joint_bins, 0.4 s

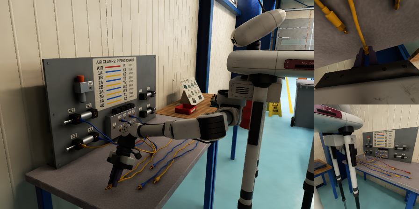R joints -96 99 103 106 -64 -77 -97, 605 452 904, 7 50 -87, -99 17 2, 13. Torso joints 663. Base. Camera 63 1070 1443, 46 -85 -24, -88 -48 1

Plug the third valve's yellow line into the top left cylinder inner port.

106 153 96 161 98 136 172 0 127 128 128 128
